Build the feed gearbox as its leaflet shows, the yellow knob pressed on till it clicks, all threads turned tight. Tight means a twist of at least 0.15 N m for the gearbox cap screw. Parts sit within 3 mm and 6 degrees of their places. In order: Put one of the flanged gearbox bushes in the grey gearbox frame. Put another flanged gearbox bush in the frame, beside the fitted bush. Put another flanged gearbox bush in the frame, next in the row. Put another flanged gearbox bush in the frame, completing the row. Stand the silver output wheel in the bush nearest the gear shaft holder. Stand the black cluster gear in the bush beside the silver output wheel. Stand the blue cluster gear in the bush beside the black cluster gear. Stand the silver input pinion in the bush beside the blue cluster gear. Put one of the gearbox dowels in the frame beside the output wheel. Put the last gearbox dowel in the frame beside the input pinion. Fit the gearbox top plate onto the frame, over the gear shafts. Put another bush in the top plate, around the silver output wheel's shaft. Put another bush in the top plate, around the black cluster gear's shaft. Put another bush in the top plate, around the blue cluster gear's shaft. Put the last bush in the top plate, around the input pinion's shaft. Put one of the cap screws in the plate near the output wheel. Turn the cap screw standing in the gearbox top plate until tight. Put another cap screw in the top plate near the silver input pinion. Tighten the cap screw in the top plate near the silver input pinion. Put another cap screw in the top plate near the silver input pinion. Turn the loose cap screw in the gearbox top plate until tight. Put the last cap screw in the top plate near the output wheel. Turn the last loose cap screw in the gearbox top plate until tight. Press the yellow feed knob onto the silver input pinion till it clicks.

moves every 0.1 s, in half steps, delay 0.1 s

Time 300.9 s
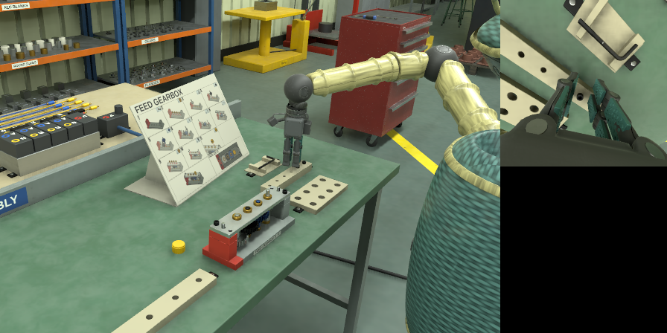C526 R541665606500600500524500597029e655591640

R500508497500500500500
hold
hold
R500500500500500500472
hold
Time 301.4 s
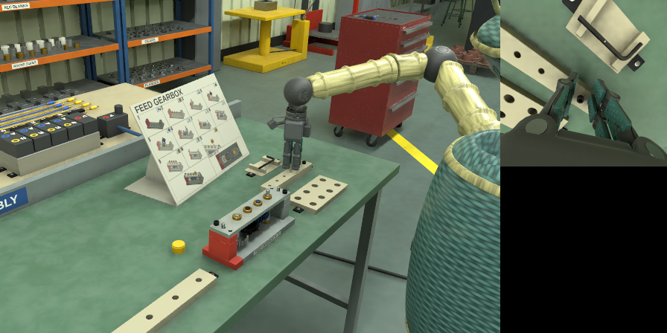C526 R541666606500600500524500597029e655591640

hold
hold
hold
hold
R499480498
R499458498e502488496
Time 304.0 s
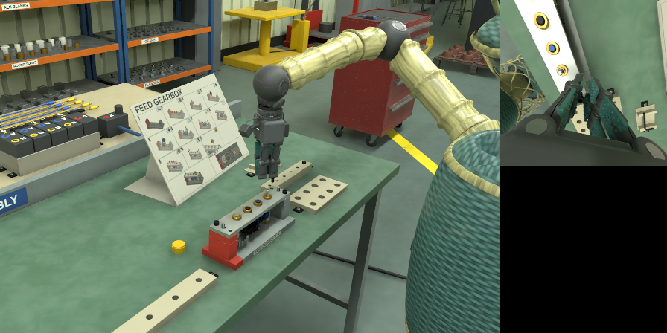C526 R516641536500600500467500594012e605570615

R500508500
hold
hold
hold
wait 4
R502504499
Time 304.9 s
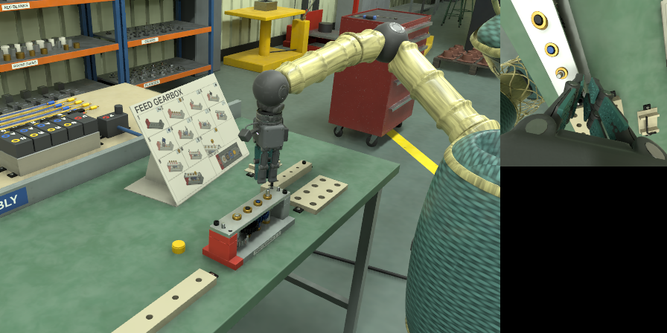C526 R516643536500600500467500594012e605571615

R502508499
R500510500
R500510500
R500512500
R500512500
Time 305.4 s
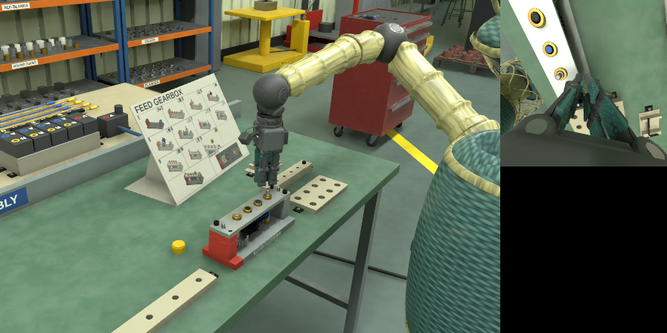C526 R516645536500600500467500594012e604571616

R500512500
R502508499
R500504497
R499502498
R500504500
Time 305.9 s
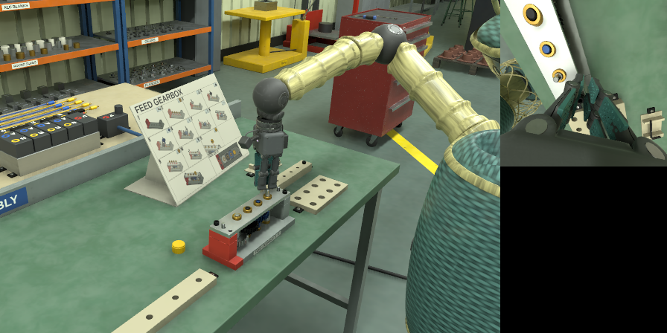C526 R516648535500600500467500594012e604572616

hold
hold
R498502507500546500500e506490498
R499502514500594500500e515470490
R503502519501610502500e521458485
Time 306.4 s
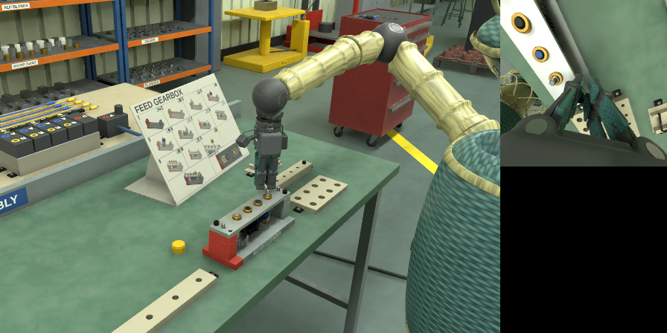C526 R516648537500600500490500600012e604571615

R507502518503612500500e521454482
R510502515502612499500e522452479
R513502513502612499500e524448475
R516502510503612500500e524446469
R518502506503612500500e524444467
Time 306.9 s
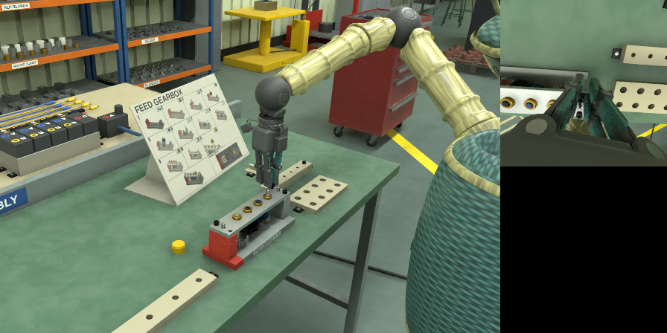C526 R519648542500600499588501548012e612556609

R515502503502594499500e517450467
R513502500502566499510e512464474
R503502497502508499508e501494494
R490502498502440499500e484530518
R482500497499400498500e477550532
